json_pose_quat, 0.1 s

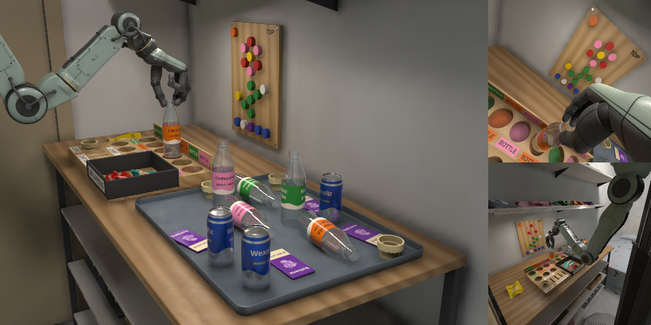R 530 -337 213, -1 -3 -100, 80 -60 1, 18, tips 20 35 149, 30 71 150, 9 72 149, -13 52 68. Base. Camera -825 -1163 523, 87 38 -31, 40 -92 0
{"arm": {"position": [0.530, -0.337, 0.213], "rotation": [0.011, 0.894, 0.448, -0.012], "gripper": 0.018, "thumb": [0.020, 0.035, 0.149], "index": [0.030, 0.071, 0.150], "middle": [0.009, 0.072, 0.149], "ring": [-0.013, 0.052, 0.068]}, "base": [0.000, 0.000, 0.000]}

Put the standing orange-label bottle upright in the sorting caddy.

{"arm": {"position": [0.530, -0.337, 0.204], "gripper": 0.003, "thumb": [0.020, 0.041, 0.147], "index": [0.031, 0.069, 0.149], "middle": [0.008, 0.069, 0.148]}}
